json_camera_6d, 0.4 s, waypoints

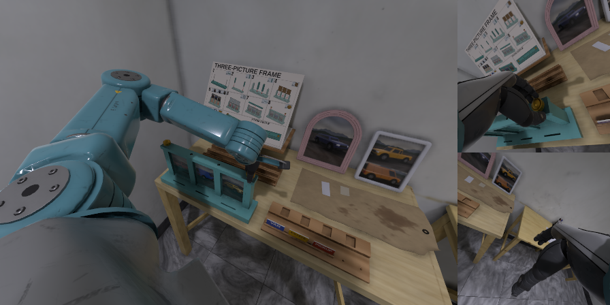R 468 334 102, 0 77 63, 77 -40 49, 96, tips 15 -12 123, 21 106 124, 4 106 125. L 67 65 574, 0 77 64, -15 63 -76, 32, tips 15 -23 124, 21 -71 125, 4 -70 125. Base. Head 51 39. Camera 606, 0 -77 -63
{"right": {"position": [0.468, 0.334, 0.102], "rotation": [-0.635, -0.490, 0.597, 0.772, -0.403, 0.491], "gripper": 0.096, "thumb": [0.015, -0.012, 0.123], "index": [0.021, 0.106, 0.124], "middle": [0.004, 0.106, 0.125]}, "left": {"position": [0.067, 0.065, 0.574], "rotation": [0.988, 0.094, -0.120, -0.152, 0.630, -0.762], "gripper": 0.032, "thumb": [0.015, -0.023, 0.124], "index": [0.021, -0.071, 0.125], "middle": [0.004, -0.070, 0.125]}, "base": [0.000, 0.000, 0.000], "head": [0.883, 0.688]}

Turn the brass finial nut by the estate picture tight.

{"right": {"position": [0.468, 0.334, 0.102], "rotation": [-0.636, -0.490, 0.597, 0.772, -0.403, 0.491], "gripper": 0.096, "thumb": [0.015, -0.012, 0.123], "index": [0.021, 0.106, 0.124], "middle": [0.004, 0.106, 0.125]}, "left": {"position": [0.067, 0.065, 0.574], "rotation": [0.999, -0.030, 0.031, 0.043, 0.636, -0.770], "gripper": 0.032, "thumb": [0.015, -0.022, 0.125], "index": [0.021, -0.071, 0.125], "middle": [0.004, -0.070, 0.125]}, "base": [0.000, 0.000, 0.000], "head": [0.882, 0.688]}
